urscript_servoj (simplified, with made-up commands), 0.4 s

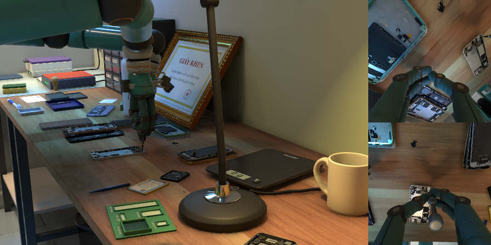R joints 119 54 -95 99 98 -72 153, 517 -105 63, 1 0 -100, 9 -100 0, 4, tips 0 -10 145, 12 9 146, -12 13 146. L joints 105 33 -73 58 -79 91 -91, 563 42 38, -28 -12 -95, -70 -65 29, 0, tips 0 6 145, 12 -4 146, -12 -3 146. Torso joints 382. Base. Camera 71 -1256 391, 43 87 -25, 89 -45 -2
right: servoj([2.0804, 0.9433, -1.6636, 1.7237, 1.7043, -1.2578, 2.6772])
right: rq_move(248)
right: set_thumb([0.000, -0.010, 0.145])
right: set_index([0.012, 0.009, 0.146])
right: set_middle([-0.012, 0.013, 0.146])
left: servoj([1.8359, 0.5826, -1.2736, 1.0169, -1.3754, 1.5885, -1.5894])
left: rq_move(255)
left: set_thumb([0.000, 0.006, 0.145])
left: set_index([0.012, -0.004, 0.146])
left: set_middle([-0.012, -0.003, 0.146])
set_torso([0.382])
set_base([0.000, 0.000, 0.0000])

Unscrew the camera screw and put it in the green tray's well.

right: servoj([2.1009, 0.9417, -1.6920, 1.7239, 1.7165, -1.2386, 2.6749])
right: rq_move(255)
right: set_thumb([0.000, 0.006, 0.138])
right: set_index([0.012, 0.003, 0.144])
right: set_middle([-0.012, -0.005, 0.138])
left: servoj([1.8395, 0.5847, -1.2724, 1.0195, -1.3749, 1.5907, -1.5872])
left: set_thumb([0.000, 0.004, 0.144])
left: set_index([0.012, -0.002, 0.145])
left: set_middle([-0.012, -0.002, 0.146])
set_torso([0.380])
set_base([0.000, 0.000, -0.0001])
